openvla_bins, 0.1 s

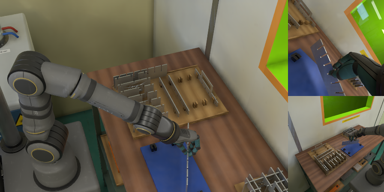R 131 167 1107, 12 74 66, 96 -25 10, 0, tips 16 34 105, 18 46 106, 3 42 105. Base. Camera 1015, 0 -69 -72

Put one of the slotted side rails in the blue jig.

128 128 128 127 122 123 1 128 128 128 128 128 128 128 128 128 128 128 128
